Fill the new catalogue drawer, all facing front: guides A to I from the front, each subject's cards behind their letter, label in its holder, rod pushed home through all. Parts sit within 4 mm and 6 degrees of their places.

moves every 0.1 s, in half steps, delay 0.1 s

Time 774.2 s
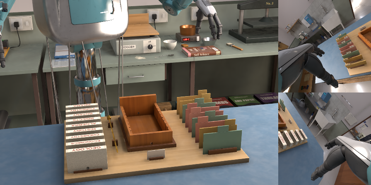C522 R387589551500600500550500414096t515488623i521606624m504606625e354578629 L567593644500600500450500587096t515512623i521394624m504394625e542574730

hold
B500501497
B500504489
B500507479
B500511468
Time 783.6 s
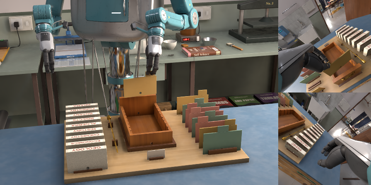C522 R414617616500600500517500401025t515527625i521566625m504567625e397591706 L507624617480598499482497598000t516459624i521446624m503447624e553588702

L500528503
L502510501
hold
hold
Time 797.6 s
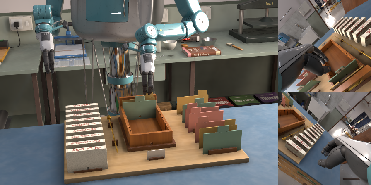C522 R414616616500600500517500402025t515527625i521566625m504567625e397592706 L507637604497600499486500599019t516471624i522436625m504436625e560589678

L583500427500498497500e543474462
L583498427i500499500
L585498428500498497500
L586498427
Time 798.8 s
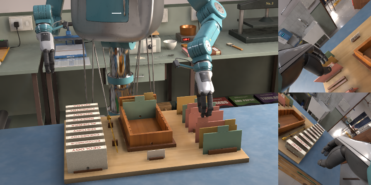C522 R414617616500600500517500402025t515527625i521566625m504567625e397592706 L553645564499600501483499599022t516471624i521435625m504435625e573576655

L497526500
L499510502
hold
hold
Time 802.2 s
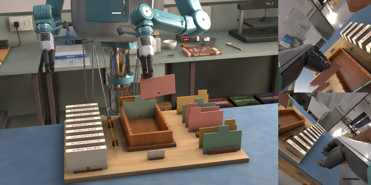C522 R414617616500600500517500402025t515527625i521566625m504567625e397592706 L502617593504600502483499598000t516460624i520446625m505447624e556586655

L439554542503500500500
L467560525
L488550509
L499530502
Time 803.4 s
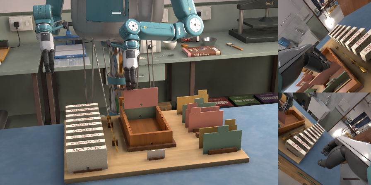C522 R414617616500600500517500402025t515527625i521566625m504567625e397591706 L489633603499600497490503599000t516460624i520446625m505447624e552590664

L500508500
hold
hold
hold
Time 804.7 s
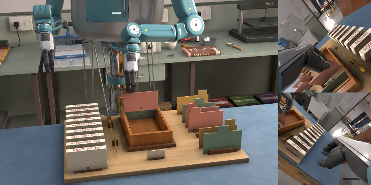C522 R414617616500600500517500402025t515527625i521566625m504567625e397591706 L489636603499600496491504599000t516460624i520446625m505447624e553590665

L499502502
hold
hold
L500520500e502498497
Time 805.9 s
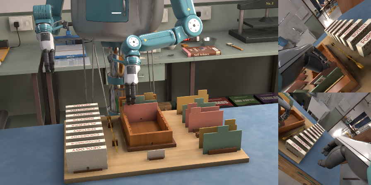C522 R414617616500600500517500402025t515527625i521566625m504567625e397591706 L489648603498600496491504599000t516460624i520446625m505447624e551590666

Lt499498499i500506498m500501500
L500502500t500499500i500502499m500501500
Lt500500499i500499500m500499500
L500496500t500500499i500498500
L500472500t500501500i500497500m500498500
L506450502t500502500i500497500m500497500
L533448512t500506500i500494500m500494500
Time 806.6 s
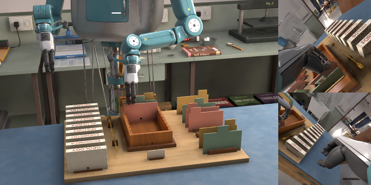C522 R414617616500600500517500402025t515527625i521566625m504567625e397591706 L489646603499600496491504599002t516462624i521444625m505446624e552590666

L565462523503498500500t500508500i500492500m500491500
L586478531t500507501i500493501m500492501e583466522
L596492535503496500500e590456526
L598498535t500502500e590448529
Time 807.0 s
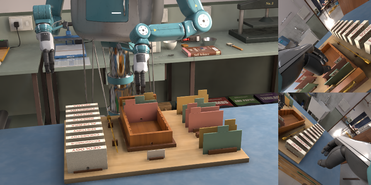C522 R414617616500600500517500402025t515527625i521566625m504567625e397591706 L501637607498600497490503599017t516469624i521437625m505437624e564586669

L597500534501496498500t500501500e586442528
L596500535
L596500535501496498500
L598500535503496500500
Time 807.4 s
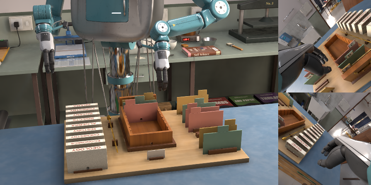C522 R414617616500600500517500402025t515527625i521566625m504567625e397591706 L522637615499600498487502599021t515471624i521435626m505435625e583573675

L598500535
L598500535501496498500e559402501
L598502535501496498500
L597504534501496498500
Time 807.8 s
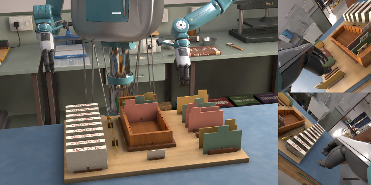C522 R414616616500600500517500402025t515527625i521566625m504567625e397591706 L542637623499600499485501599022t515472625i521435626m505435625e597554677

L590512533
L562536523501498498500
L533558512
L509558504
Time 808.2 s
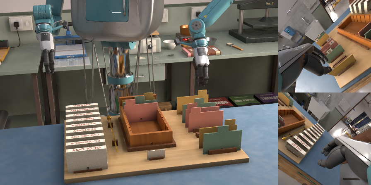C522 R414617616500600500517500402025t515527625i521566625m504567625e397591706 L560640629499600500483500599022t515472625i521435626m505435625e602541678

L500544503
L497522500
L500508500
hold
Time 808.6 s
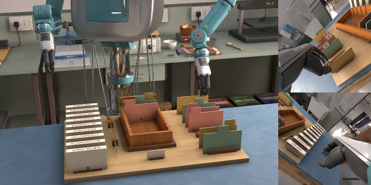C522 R414617616500600500517500402025t515527625i521566625m504567625e397591706 L561649629500600500483500598022t515472625i521435626m505435625e599549683

L500500500
Lt500494500i501504500m499504500
hold
Lt500493500i501504500
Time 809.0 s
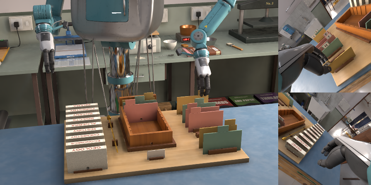C522 R414616616500600500517500402025t515527625i521566625m504567625e397591706 L561650629500600500483500598017t515469625i521437626m504437625e599549683

Lt501492499i500505499m500504500
Lt501492499i500506499m500504500
Lt501493499i499506499m500505500
Li499506499m501505499
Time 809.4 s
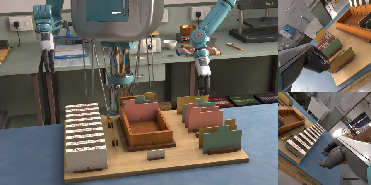C522 R414617616500600500517500402025t515527625i521566625m504567625e397591706 L561650629500600500483500598003t516460624i522443625m504442625e599549683

Lt500496499i499507498m501505499
Lt500494498i500508497m501506497
Lt500492497i500508497m500507496
Lt499491497m500507496
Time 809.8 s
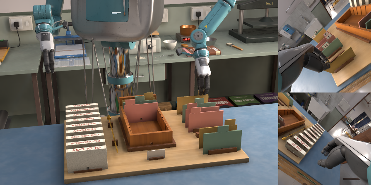C522 R414617616500600500517500402025t515527625i521566625m504567625e397591706 L561650629500600500483500598000t516460624i521446625m505446624e599549683

Lt499489496m500507496
Lt499487495i499507497
L500494500e504492488
L500470500
L501448498
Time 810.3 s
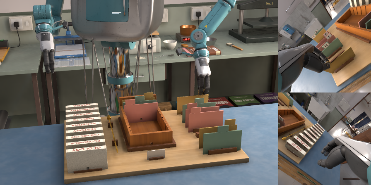C522 R414617616500600500517500402025t515527625i521566625m504567625e397591706 L561649629500600500483500598000t516460624i521447624m504447624e599549682

L496446499
L493454500
L491458498e507460460
L490460497e503448428
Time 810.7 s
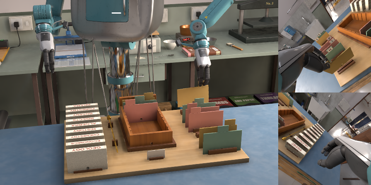C522 R414616616500600500517500402025t515527625i521566625m504567625e397591706 L561639629500600500483500598000t516460624i521447624m504447623e603539677

L487462498
L479450495502500501500e458418328
Re499500502 L468430489e443412344
L459426478e463436426
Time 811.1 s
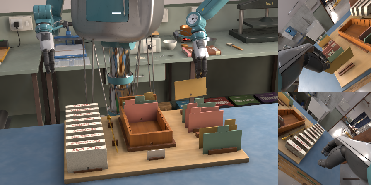C522 R414616616500600500517500402025t515527625i521566625m504567625e397591706 L558631629499600500483500598000t516460624i521447624m504447623e599525653

L442448465e512504521
L432470455e542580598
L435486457500500503500e534630622
L435496460e505644601
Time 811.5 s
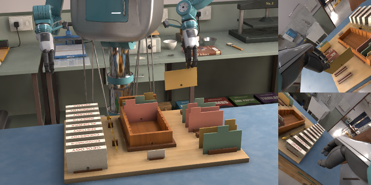C522 R414617616500600500517500402025t515527625i521566625m504567625e397592706 L546618622500600501482499598000t516460624i521447624m504447623e599525652

L434502459499502504500e472638561
L422502450499502504500e447632521
L414500442499500504500
L409500438501500506500
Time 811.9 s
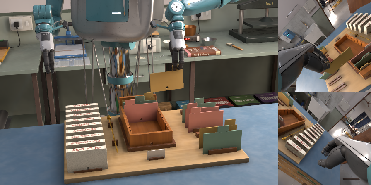C522 R414617616500600500517500402025t515527625i521566625m504567625e397591706 L532618613497600501483499598000t516460624i521447624m504447623e595555666

L412508440
L427534451500502503500
L446554465
L475558484
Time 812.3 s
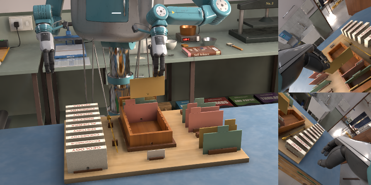C522 R414617616500600500517500401025t515527625i521566625m504567625e397591706 L515619602494600502483497598000t516460624i521447624m504447623e577575659

L495546496
L504526501
hold
hold
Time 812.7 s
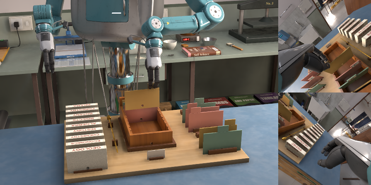C522 R414616616500600500517500402025t515527625i521566625m504567625e397591706 L510630599494600502483497599000t516460624i521446624m504447623e572579660

L500500500499500502500
hold
hold
L498508503498506499500
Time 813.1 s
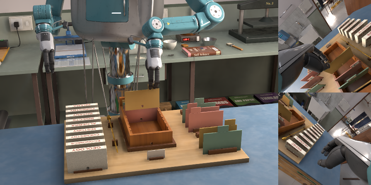C522 R414617616500600500517500402025t515527625i521566625m504567625e397591706 L510631599493600501483497599000t516460624i521447624m504447623e572578661

L498516506497510498500
L499516504498508499500
L500512503
L500510500
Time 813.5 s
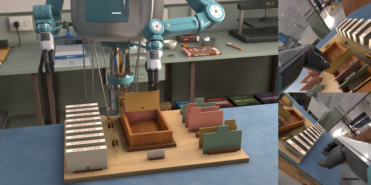C522 R414617616500600500517500402025t515527625i521566625m504567625e397591706 L510633599494600500488499599000t516460624i521447624m504447623e573578661

L500508500
hold
hold
hold
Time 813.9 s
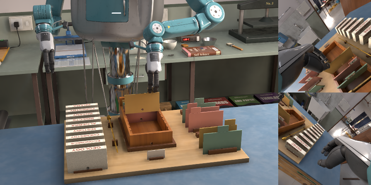C522 R414617616500600500517500402025t515527625i521566625m504567625e397591706 L510634599494600501489499599000t516460624i521447624m504447623e573579662

L500502500
L500504500
L499508502
L499510502
L500508500e502498497
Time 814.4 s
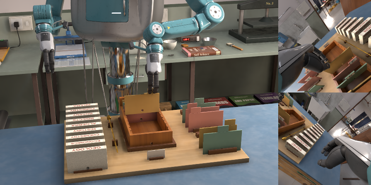C522 R414617616500600500517500402025t515527625i521566625m504567625e397591706 L510636600494600501489499599000t516460624i521447624m504447623e572579662

L500504500
hold
hold
L501518498
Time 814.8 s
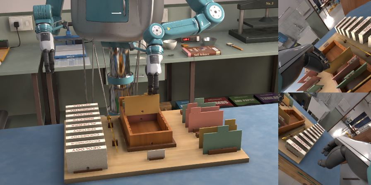C522 R414617616500600500517500402025t515527625i521566625m504567625e397591706 L510637600494600501488499599000t516460624i521447624m504447623e573579661

L501538498502500501500
L500546500
L500542500
L500534500
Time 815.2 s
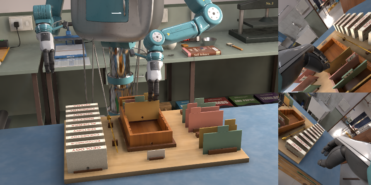C522 R414617616500600500517500402025t515527625i521566625m504567625e397591706 L510644599494600502488498599000t516460624i521446624m504447623e571580662

L500522500
L500510500
hold
hold
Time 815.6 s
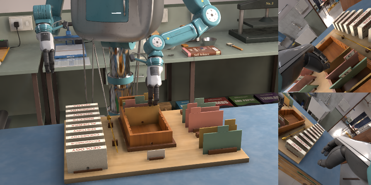C522 R414616616500600500517500402025t515527625i521566625m504567625e397591706 L510648599494600501489498599000t516460624i521447624m504447623e569581663

L500502500t499498499i500504498m500501500
Lt499500500i500501500m500501500
L500500500t500501500i500499500m500499500
L500494500t500501500i500498500m500498500
L500472500t500501500i500497500m500497500
L506450495t500502500i500497500m500497500
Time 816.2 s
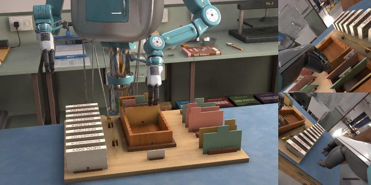C522 R414617616500600500517500402025t515527625i521566625m504567625e397591706 L510647599494600501488498599002t515462624i522445624m504446624e569581663

L526448475t500508500i500491501m500491501
L550460452t500508500e534462470
L567478435500498497500t500507500m500493501e534460468
L573492427e527464470
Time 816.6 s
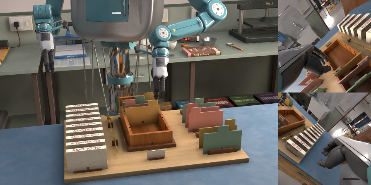C522 R414616616500600500517500402025t515527625i521566625m504567625e397591706 L517637593494600501488498599017t515469624i522437625m504437624e575576660

L576498427500496497500e522468474
L577496425i500499500
L576498427500498497500
L576500427500498497500
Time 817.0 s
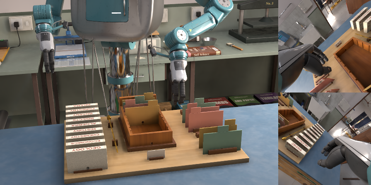C522 R414616616500600500517500402025t515527625i521566625m504567625e397591706 L533637577496600501486498599021t515472624i522435625m504435625e579569654

L576498427
L575498428498498499500
L576498427497496498500
L576500427
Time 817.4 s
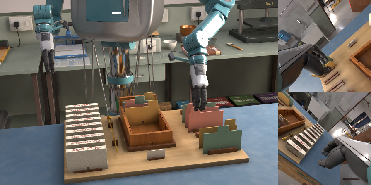C522 R414617616500600500517500402025t515527625i521566625m504567625e397591706 L549637561497600501485499599022t515472624i522435625m504435625e580565648

L575502428498498496500
L570510432
L549536454500498497500
L524558478
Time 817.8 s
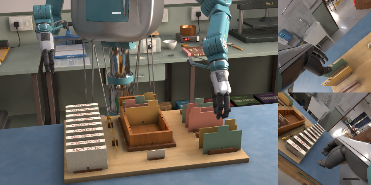C522 R414616616500600500517500402025t515527625i521566625m504567625e397591706 L563637548499600500483500599022t515472624i522435625m504435625e574564639

L506560495
L501546498
L500526500
hold
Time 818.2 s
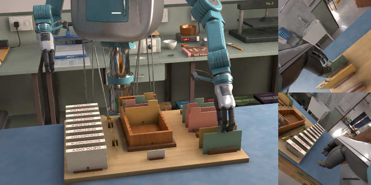C522 R414617616500600500517500402025t515527625i521566625m504567625e397591706 L567649545499600500483500598022t515472624i522435625m504435625e564567633

hold
hold
Lt500494500i500504500m500504500
hold
